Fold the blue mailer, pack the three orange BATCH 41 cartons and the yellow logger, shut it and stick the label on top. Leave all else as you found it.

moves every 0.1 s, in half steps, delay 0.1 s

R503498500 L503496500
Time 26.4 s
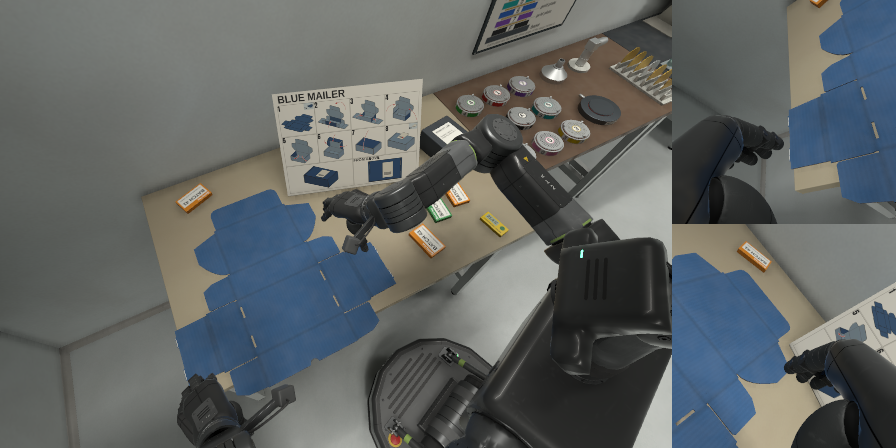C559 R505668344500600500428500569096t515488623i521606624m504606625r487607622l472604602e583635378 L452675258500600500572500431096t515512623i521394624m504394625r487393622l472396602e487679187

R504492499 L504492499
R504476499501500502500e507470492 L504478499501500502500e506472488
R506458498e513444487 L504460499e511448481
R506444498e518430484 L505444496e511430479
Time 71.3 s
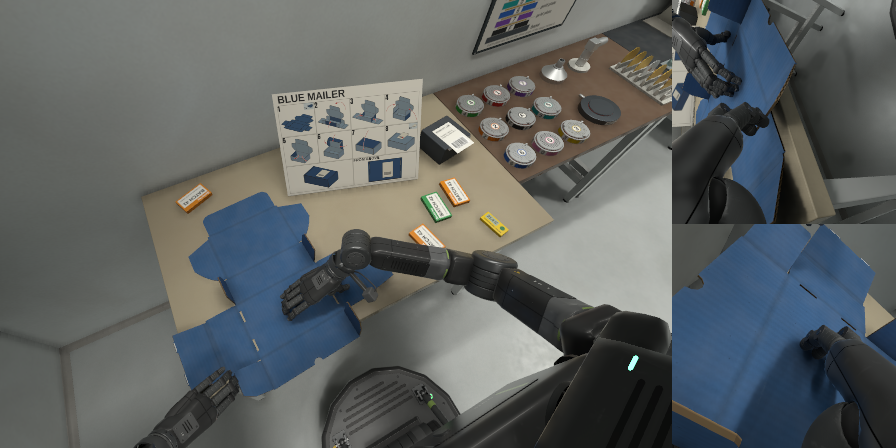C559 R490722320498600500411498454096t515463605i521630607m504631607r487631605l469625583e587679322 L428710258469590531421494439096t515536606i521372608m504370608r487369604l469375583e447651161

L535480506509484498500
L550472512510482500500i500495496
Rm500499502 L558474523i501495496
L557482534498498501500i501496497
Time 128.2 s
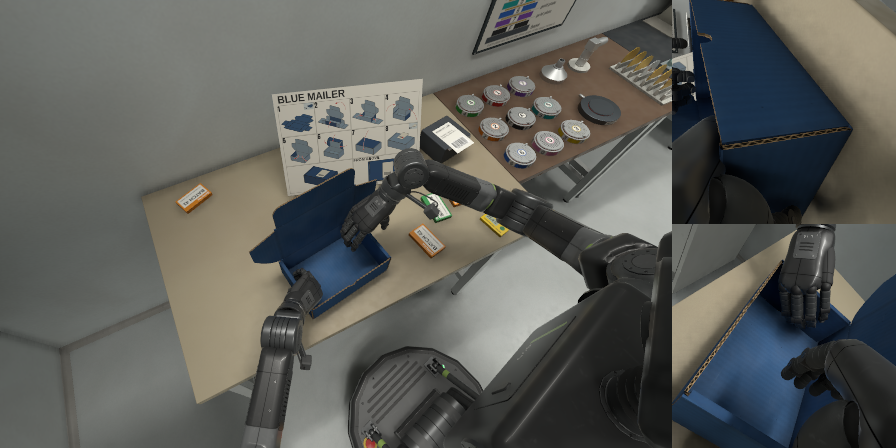C559 R523694357500600504417503444088t515495625i521598626m504598625r487598621l472598605e612671358 L476715327457574552418493443010t512466623i520441624m504441625r488442621l472442609e468671213

R578482545496496501500 L499504498t503512501i500487501m500487500r500491500l500488501
R591502548494496499500 L499496498t503513501i501489501r500490500l500488501
R594510546494496499500 L499488498t501508501i501494501r500491500l500490500
R595520530 L499482498
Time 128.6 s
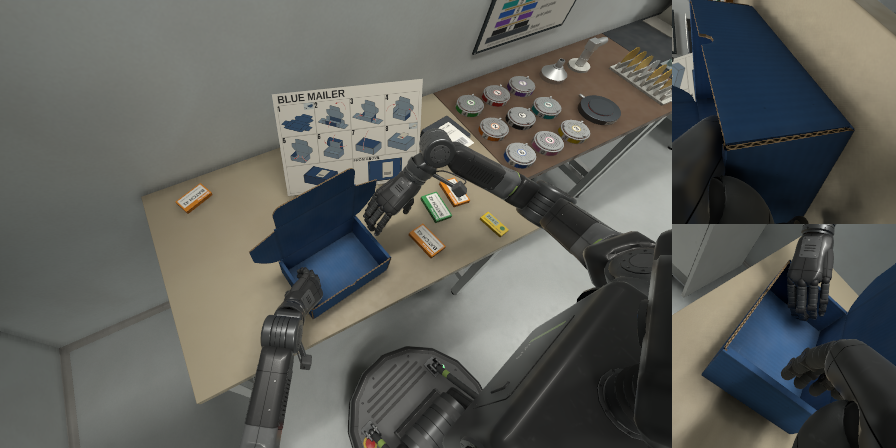C559 R539691366500600502419501442088t515495625i521598626m504598625r487598621l472598605e624668361 L476715327457574552418492443034t515478624i521428625m504429625r487431621l472429610e468671213

R595532515497498500500 L499478498
R592542494 L499476498
R584550480 L500472497
R567546478 L504458492
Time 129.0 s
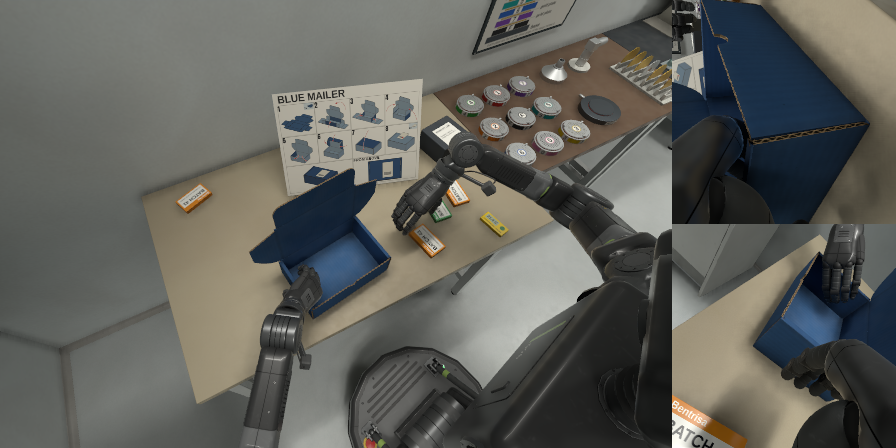C559 R556697369499600500419500441088t515495625i521598626m504598625r487598621l472598605e643666358 L475711327456573553418492443036t515479624i521428625m504428625r487427621l472425609e468670213

R551534483 L506442485498500497500
R527518489 L502430473488498484500
L496426462478498472500
L494432457474498460500
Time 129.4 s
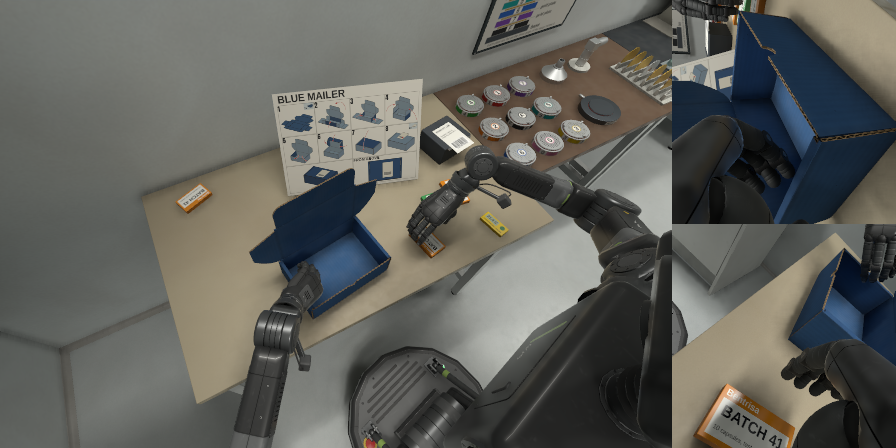C559 R567705365500600500419500441088t515495625i521598626m505598625r487598621l472598605e655665353 L476699322461578548418495442036t515479624i521428625m504428625r487427621l472425609e465665211

L494440457480498452500
R500498500 L502448460494498447500
L510452464505498445500
L514456466514496446500
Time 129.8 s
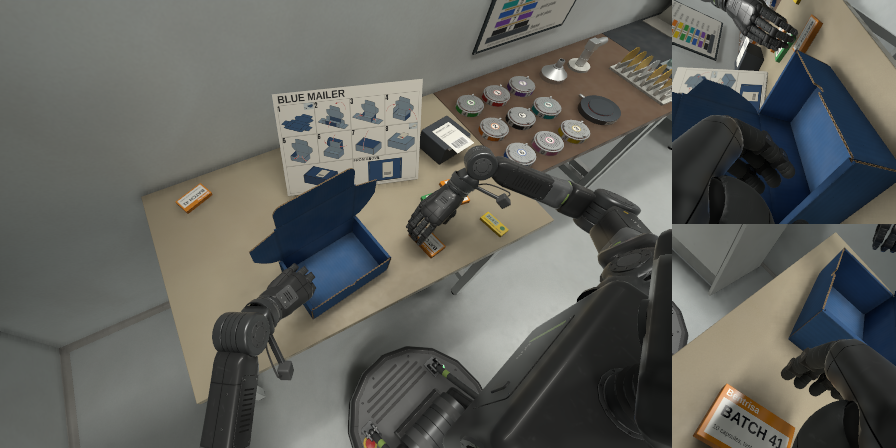C559 R567705365500600500419500441088t515495625i521598626m504598625r487598621l472598605e655665353 L477687314490591540421517441036t515479624i521428625m504428625r487427621l472425609e461658208

L515456468518496448500
L517458469518496448500
L518462471516496449500
L514468476514496456500
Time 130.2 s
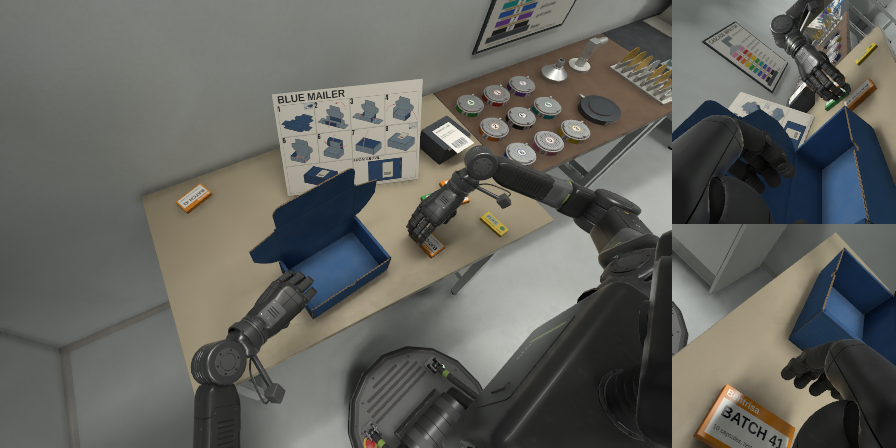C559 R567705365500600500419500441088t515495625i521598626m505598625r487598621l472598605e655665353 L482678308521583551435551444036t515479624i521428625m504428625r487427621l472425609e464659198

L511474481511496466500
L505486491508498481500
L502496496
hold
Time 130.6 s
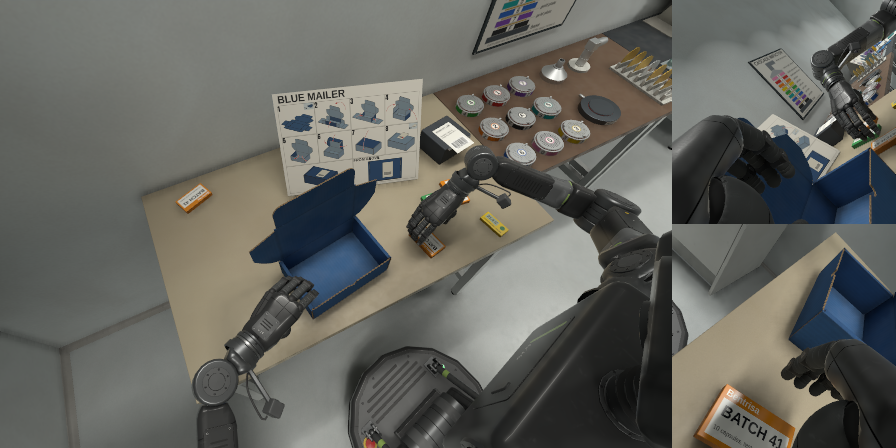C559 R567705365500600500419500441088t515495625i521598626m505598625r487598621l472598605e655665353 L484673305536573558448567447036t515479624i521428625m504428625r487427621l472425609e468662192

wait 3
R499500498 L502498499
L503498498
hold
L502500499
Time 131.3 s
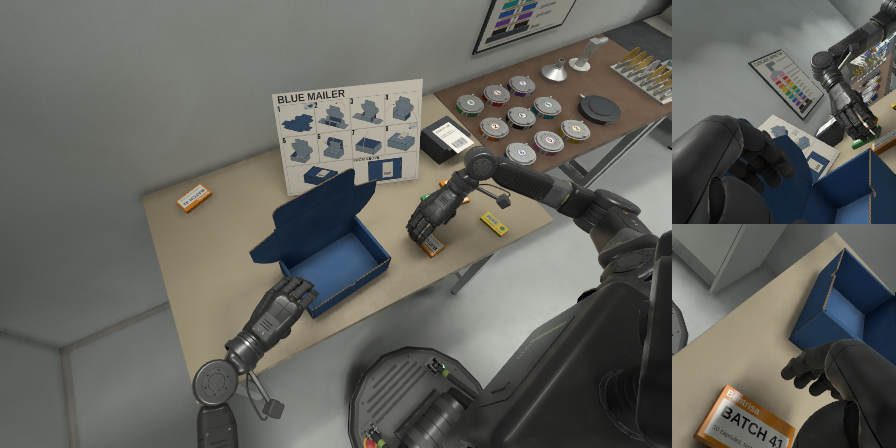C559 R567705365500600500419500441088t515495625i521598626m504598625r487598621l472598605e655665353 L485673304536573557448567447036t515479624i521428625m504428625r487427621l472425609e468662192

hold
hold
R500518500t500502500i500498500m500498500r500497500l500499501
R502536499i500499500m500499500l500498501
R502546499t501513502i499494501m500496500
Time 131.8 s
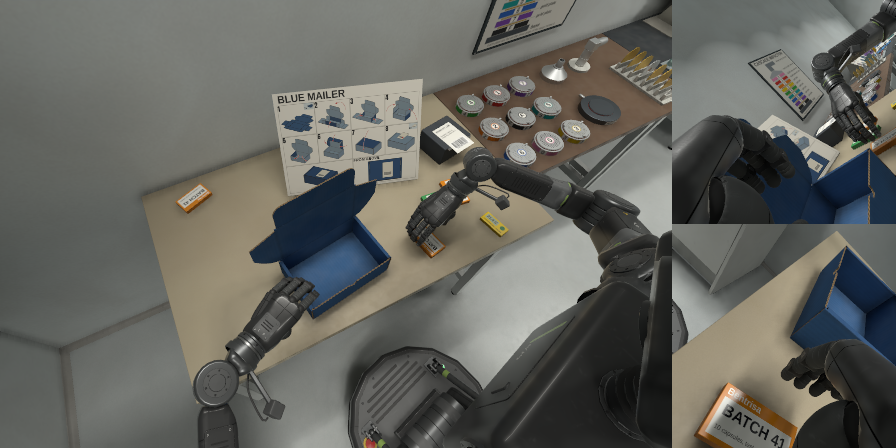C559 R567707365500600500419500441086t515496625i521597626m504597625r487597621l472598606e655666352 L485673304536573557448567447036t515479624i521428625m504428625r487427621l472425609e468662192

R502544499t500502500i500498500m499498500
R500540500t500508501i500496501m500497500
R500532500t500495499i500502499m499500500
R500518500t500501500i500499500m500498500
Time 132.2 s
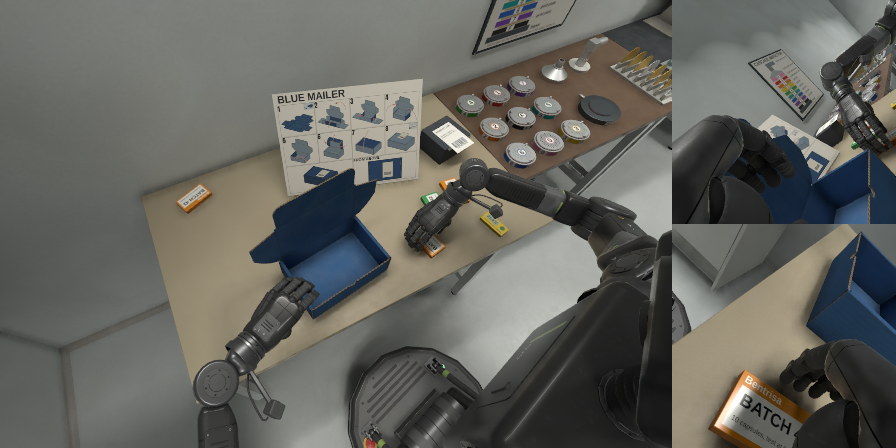C559 R567716365500600500419500441076t515504626i521593626m504594625r487595621l472596606e654669350 L485673304536573557448567447036t515479624i521428625m504428625r487427621l472425609e468662192

Rt500509500i500495500m500496500
Rt500497499i500501500m500501500
Rt500502500i500499500m500499500
Rt500503500i500499500
Rt500507500i500496500m500496500r500492500l500493503
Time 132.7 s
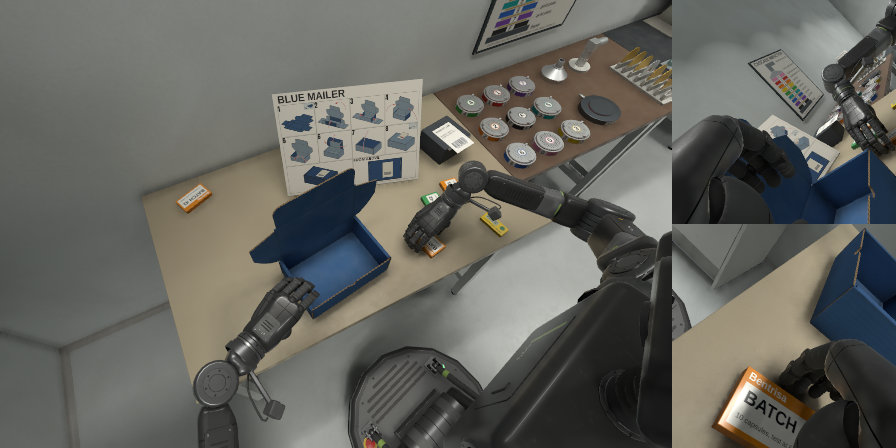C559 R567718365500600500419500441075t515503625i521592626m504593625r487595621l472596606e654669350 L485673304536573557448567447036t515479624i521428625m504428625r487427621l472425609e468662192

Rt500508500i500496500
R500486500t500508500i500496500m500496500r500493500
R500460500t500508500i500496500m500496500r500496500l500496501
R494430502t500507500i500495500m500495500r500495500l500495500
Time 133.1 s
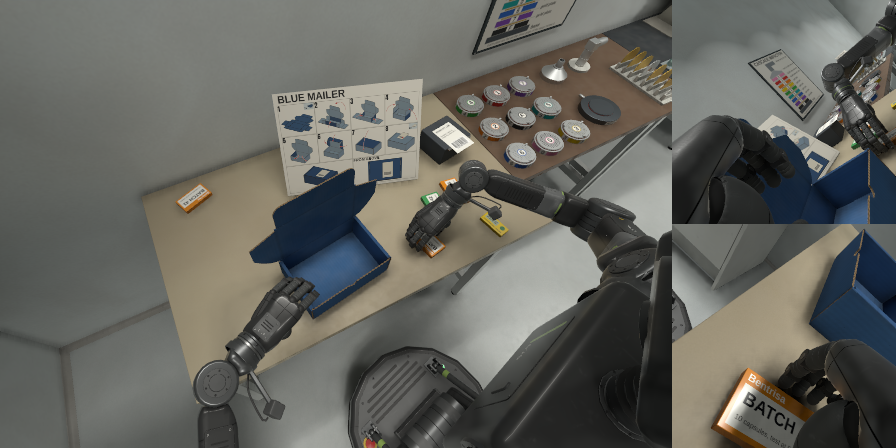C559 R567716365500600500419500441063t515511625i521587626m504589625r487587621l472590609e654669350 L485673304536573557448567447036t515479624i521428625m504428625r487427621l472425609e468662192

R484410505t500506499i500495499m500494500r500495500l500495500
R476422508t500499499i500500499m500496500r500496500l500498500
R484458505t500501499i500496499m500495500r500495500l500496500
Ri500495500m500495500l500496500
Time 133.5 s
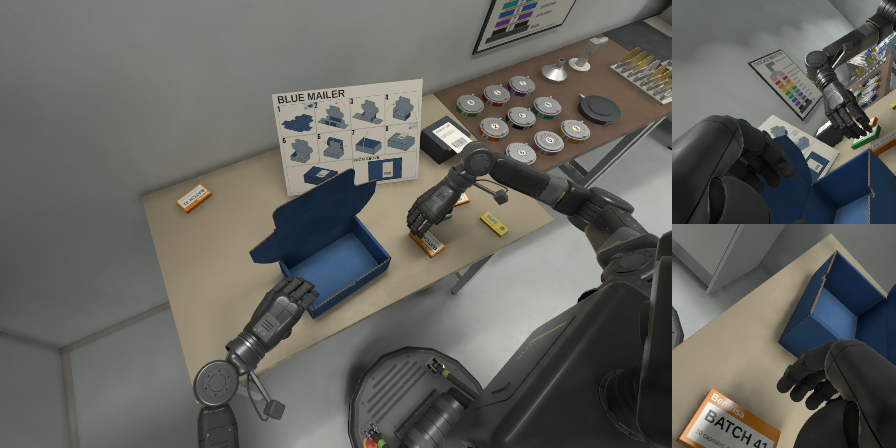C559 R564701366500600500419500441053t515515624i521583625m504582625r487582621l472584610e652665354 L485673304536573557448567447036t515479624i521428625m504428625r487427621l472425609e468662192

R500498500
Rt500503500i500499500m500499500
Rt500498500i500501500m500501500r500502500l500502500
R503506498t500491500i500507500m500507500r500507500l500507500
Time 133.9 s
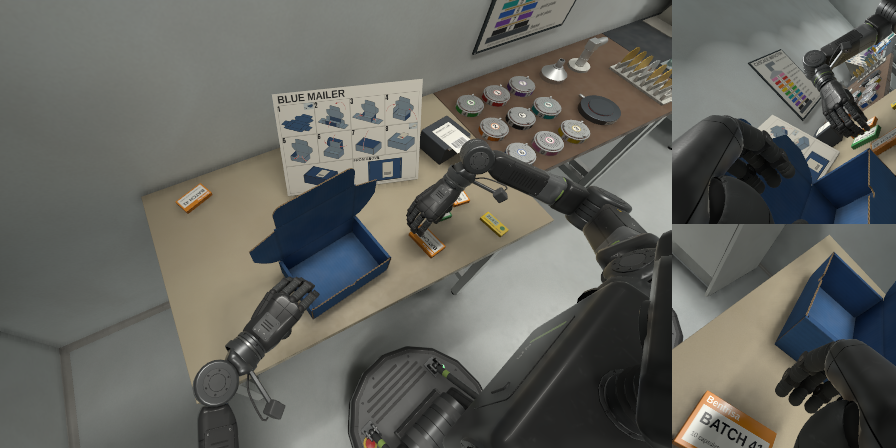C559 R564700366500600500419500441046t515517624i521578625m504578625r487579621l472580609e651665355 L485673304536573557448567447036t515479624i521428625m504428625r487427621l472425609e468662192

R508518497t500486500i500512500m500512500r500513500l501509499
R510526497t500485500i500514500m500514500r500514500l500510498
R512526496
R509526495m500505500l500504499
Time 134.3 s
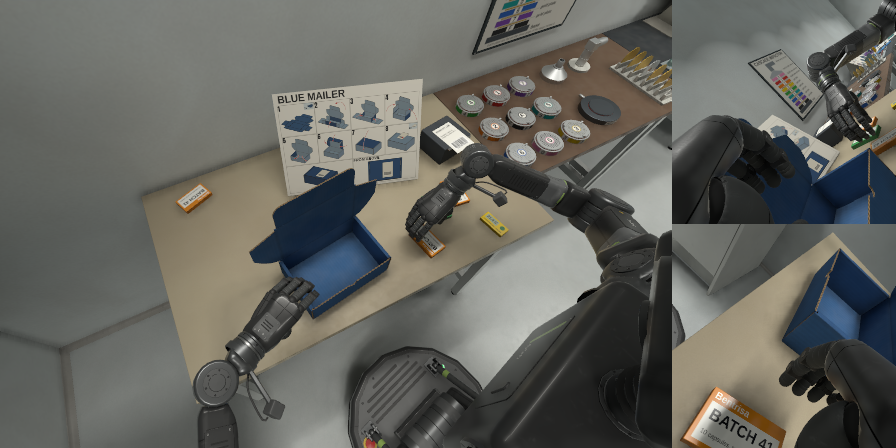C559 R565704365500600500419500441075t515502624i521592625m504592625r487593621l473592608e652666354 L485673304536573557448567447036t515479624i521428625m504428625r487427621l472425609e468662192

R509526495l500504499
R508524497
R506522498
R504522499
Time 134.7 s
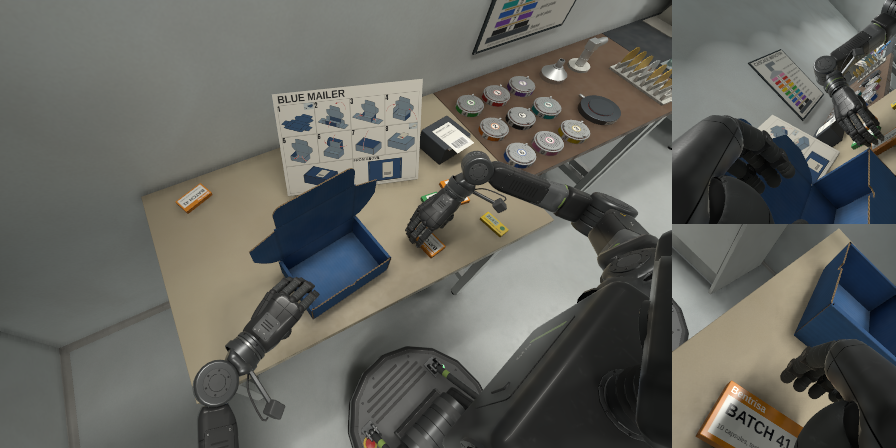C559 R567709365500600500419500441081t515499624i521594625m504595625r487595621l473595607e654667352 L485673304536573557448567447036t515479624i521428625m504428625r487427621l472425609e468662192

R503520500
R500520500
R499518498
R499518498
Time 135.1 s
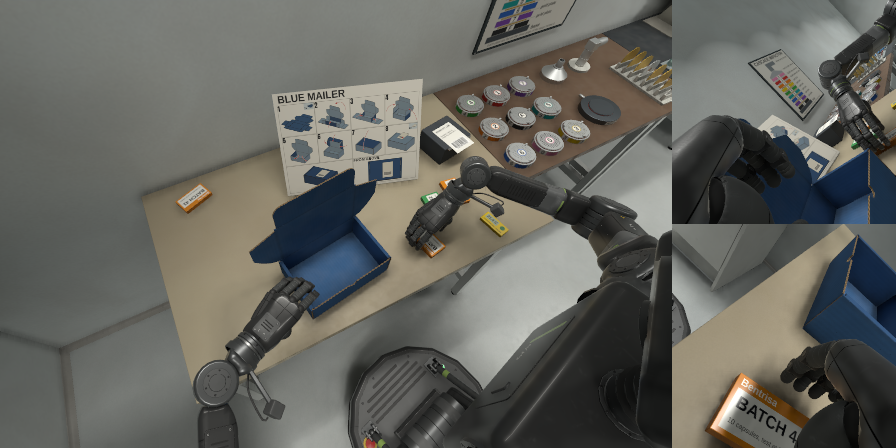C559 R567714365500600500419500441081t515499624i521594625m504595625r487595621l473595607e654668351 L485673304536573557448567447036t515479624i521428625m504428625r487427621l472425609e468662192

R502518499
R503512500
hold
hold
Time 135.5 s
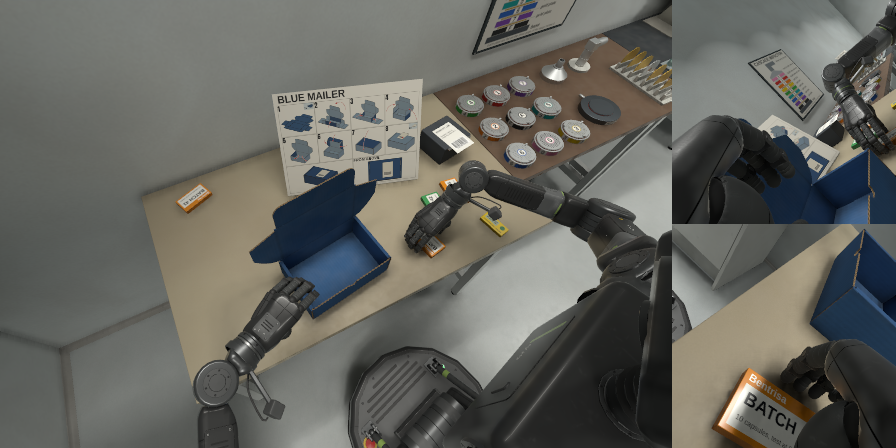C559 R567717365500600500419500441081t515499624i521594625m504595625r487595621l473595607e654669350 L485673304536573557448567447036t515479624i521428625m504428625r487427621l472425609e468662192

Rt500503500i500499500m500499500r500498500l499498501
Rt500508500i500493500m500493500r500493500l500493502
Rt500513500i500488500m500488500r500487500l500488502
Rt500513500i500488500m500488500r500487500l500492501
Rt500501500i500499500m500497500r500495500l500498500
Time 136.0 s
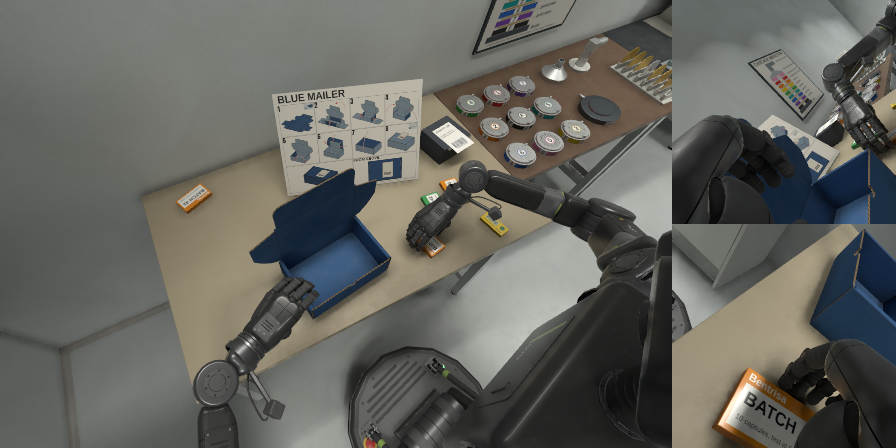C559 R567717365500600500419500441066t515506624i521587625m504588625r487588621l473587609e654669350 L485673304536573557448567447036t515479624i521428625m504428625r487427621l472425609e468662192

Rt500505500i500498500m500499500r500496500l500498500
Rt500510500i500495500m500498500r500497500l500496500
Rt501513499i500492499m500497499
Ri500494500
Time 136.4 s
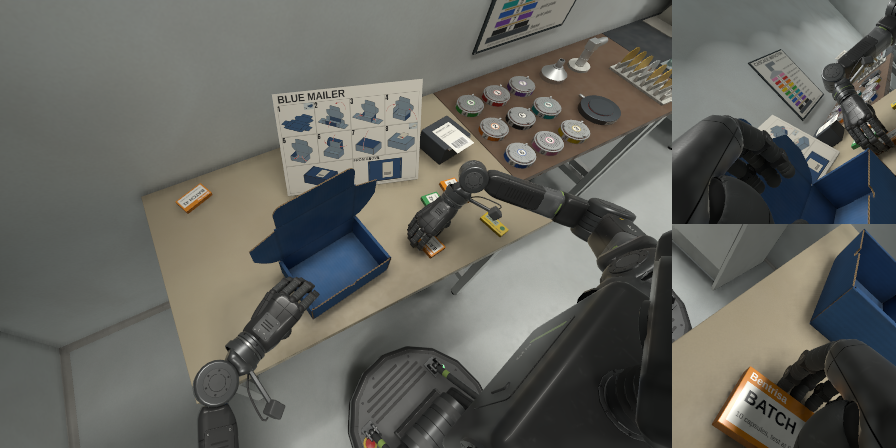C559 R567717365500600500419500441052t515515624i521581625m504582625r487580621l473581609e654669350 L485673304536573557448567447036t515479624i521428625m504428625r487427621l472425609e468662192

R500480500t500511499i500493500m500496500l500497500
R498452501
R490424503i500492499
R479408506
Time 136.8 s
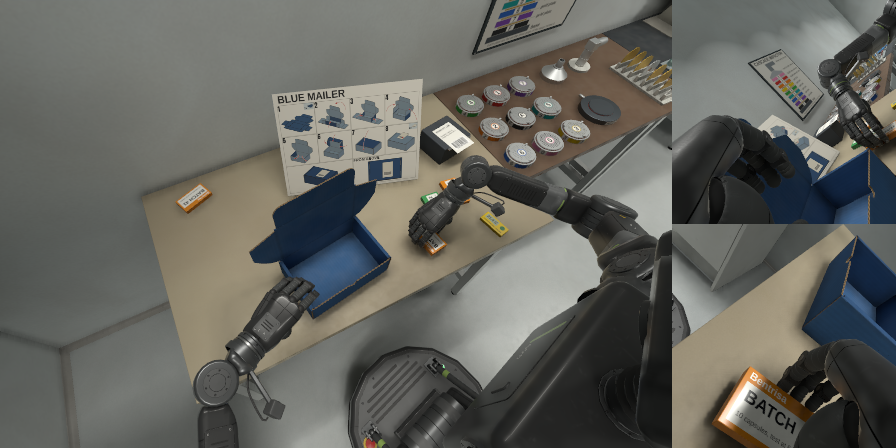C559 R567711365500600500419500441051t515515625i521581626m504581626r487580621l473578609e655668351 L485673304536573557448567447036t515479624i521428625m504428625r487427621l472425609e468662192

R455412514
R430432521
R409452517
R401464506
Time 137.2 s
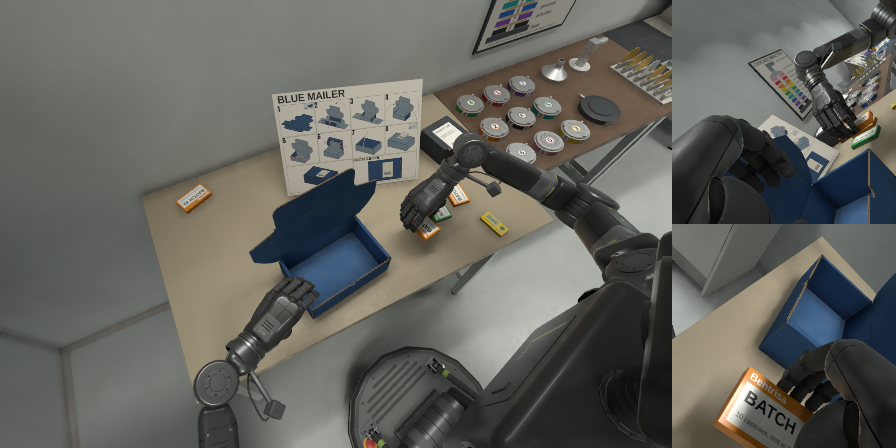C559 R556695368500600500419500441051t515515625i521580625m504580626r487580622l473577609e645666357 L485673304536573557448567447036t515479624i521428625m504428625r487427621l472425609e468662192

R401476483
R405486463
R408492447
R412496442501502502500
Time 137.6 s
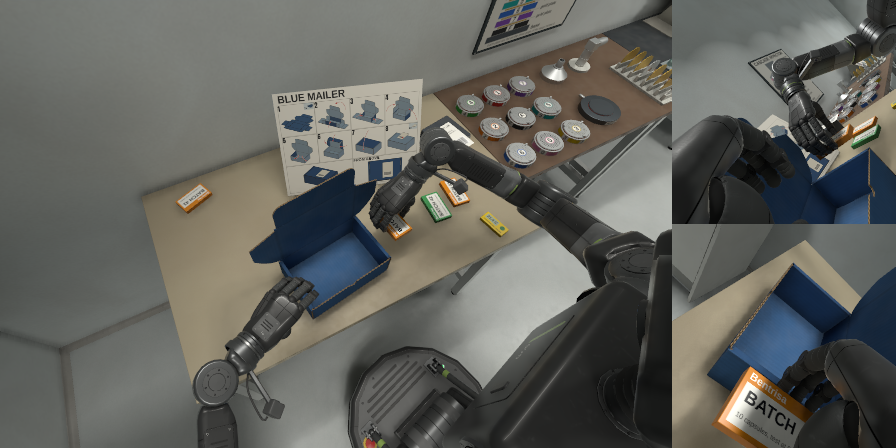C559 R536691364500600500419500441051t515515625i521580625m504580626r487580622l473577609e625668361 L485673304536573557448567447036t515479624i521428625m504428625r487427621l472425609e468662192

R413496441
R411496440
R412496442
R412496442
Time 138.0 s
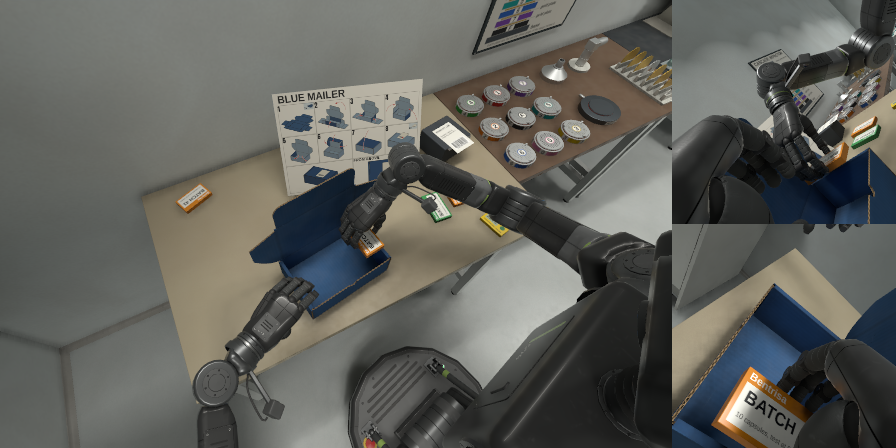C559 R517691351500600500419500442051t515515625i521580625m504580626r487580622l473577609e608670359 L485673304536573557448567447036t515479624i521428625m504428625r487427621l472425609e468662192

R415496442
R415496442
R426496451
R440496458
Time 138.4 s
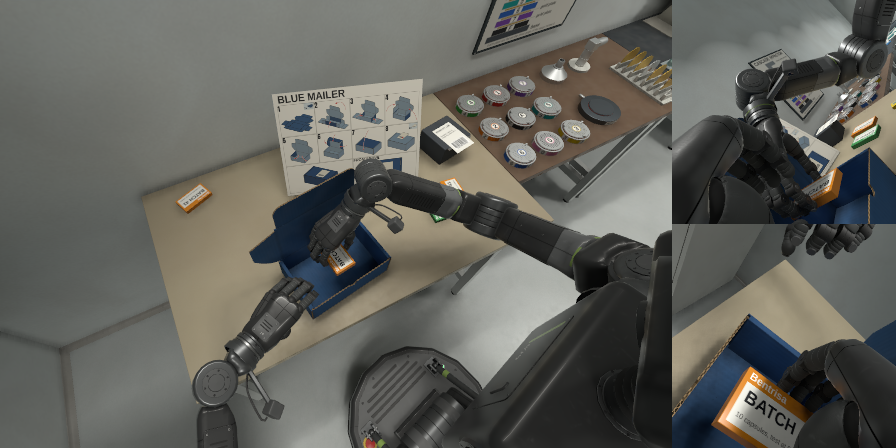C559 R498690339500600500419500441051t515515625i521580625m504580626r487580622l473577609e590669355 L484674304536573557448567447036t515479624i521428625m504428625r487427621l472425609e468662192

R465496474
hold
hold
hold
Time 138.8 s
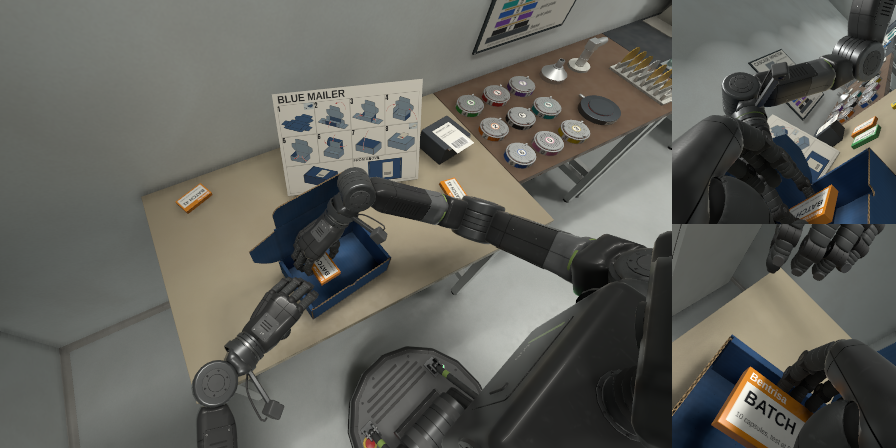C559 R492690335500600500419500442051t515515625i521580625m504580626r487580622l473577609e582667351 L484674304536573557448567447036t515479624i521428625m504428625r487427621l472425609e468662192

R503498500
hold
hold
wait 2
R506526501500502500500
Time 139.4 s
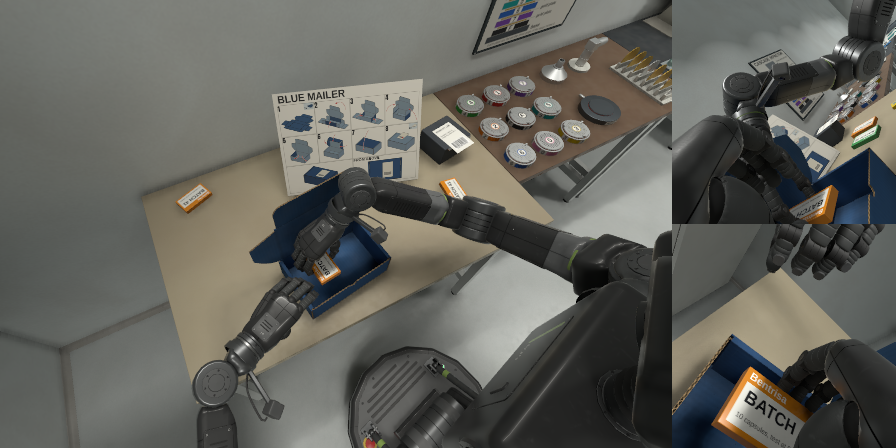C559 R492690335500600500419500442051t515515625i521580625m504580626r487580622l473577609e582667351 L484673304536573557448567447036t515479624i521428625m504428625r487427621l472425609e468662192

R506556501500504500500
R506584501500504500500
R501590502
R503582500
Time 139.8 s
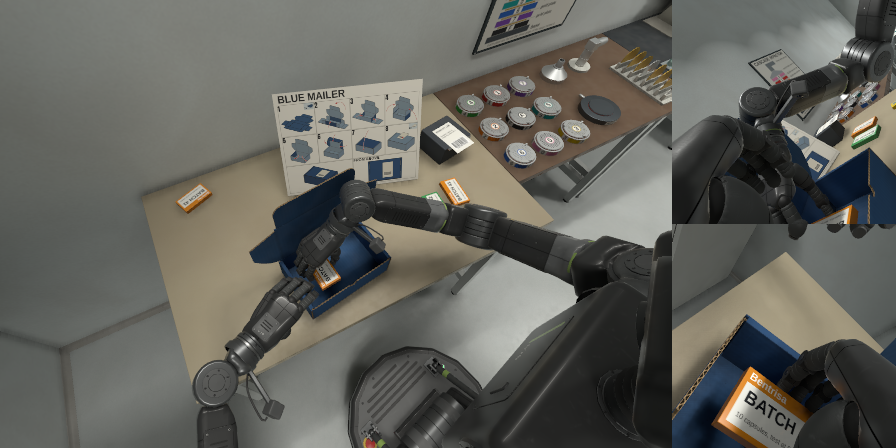C559 R492703335500600500418500443051t515515625i521580625m504580626r487580622l473577609e585672349 L484674304536573557448567447036t515479624i521428625m504428625r487427621l472425609e468662192

R503562500
R503540500
R503528500
R502514499
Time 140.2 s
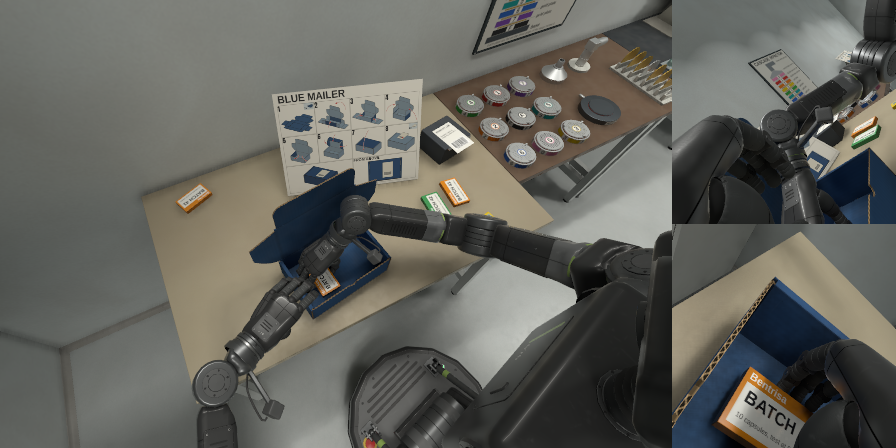C559 R492715335500600500418500443051t515515625i521580625m504580626r487580622l473577609e587676346 L484673304536573557448567447036t515479624i521428625m504428625r487427621l472425609e468662192

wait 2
Rt500509499i500496500m500499500
Rt500503500i500499500r500499500
Rt500499500i500501500m500501500r500501500l500501500
Rt500499500i500501500r500502500l500502500
Rt500498500i500502500m500502500r500503500l500503500
Rt500498500i500502500m500503500r500503500l500503500
Rt500494500i500505500m500506500r500505500l500507500
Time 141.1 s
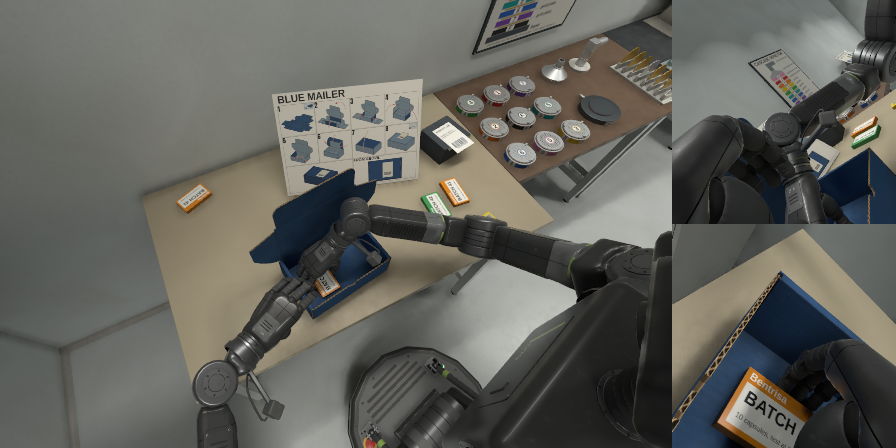C559 R492716335500600500418500443055t515512625i521582625m504581626r487581622l473579609e587677345 L484674304536573557448567447036t515479624i521428625m504428625r487427621l472425609e468662192

Rt500492500i500507500m500507500r500507500l500510499
Rt500494500i500505500l500508499
Rm500502500
R503492500
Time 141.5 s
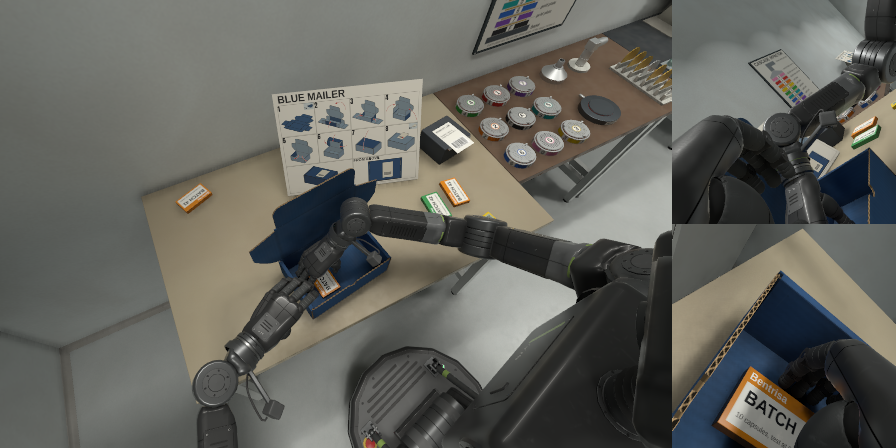C559 R492717335500600500418500443069t515505625i521588625m504589626r487588622l473589609e587677345 L484673304536573557448567447036t515479624i521428625m504428625r487427621l472425609e468662192

R503468500
R503440500
R503412500
R507400502
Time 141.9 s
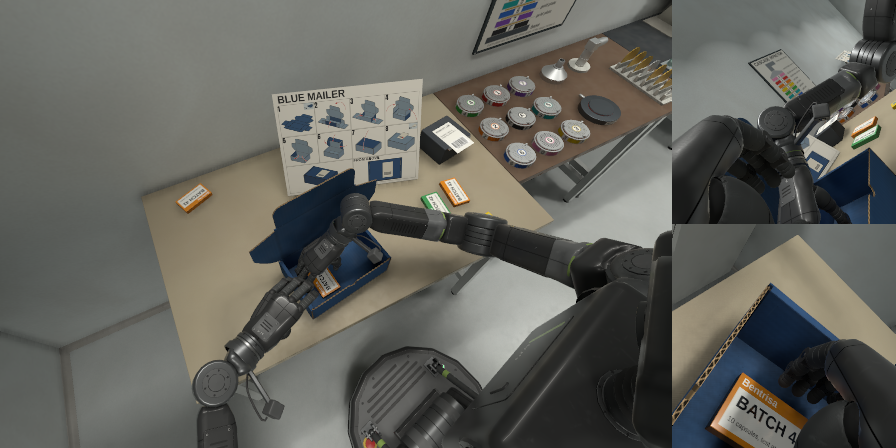C559 R492710335500600500418500443070t515505625i521589625m504589626r487589622l473591609e587675347 L484673304536573557448567447036t515479624i521428625m504428625r487427621l472425609e468662192

R528402513500502500500
R555422528
R579456543499502498500
R593484552499504498500
